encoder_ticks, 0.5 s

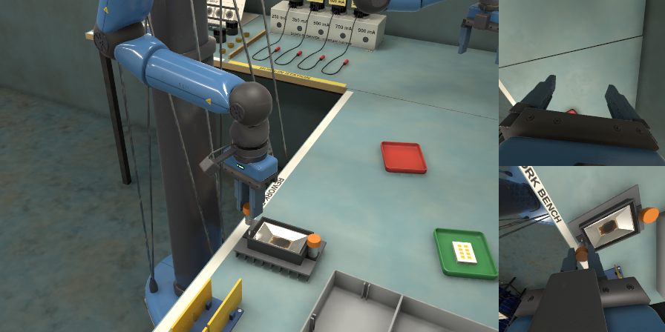R joints 3 -34 121 0 -87 -84, 223 -224 98, 0 0 -100, 99 -16 0, 23. L joints 42 23 83 1 -103 -148, 457 548 204, 4 2 -100, 96 -28 4, 94. Torso joints 831. Base. Camera 634 -848 712, -45 69 -57, 83 55 0
2086,1662,3428,2049,1053,1091,23,2523,2309,2992,2056,875,366,94,831,0,0,2048

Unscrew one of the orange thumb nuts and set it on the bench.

2136,1705,3422,2049,1015,1298,0,2523,2308,2994,2056,874,366,94,831,0,0,2048
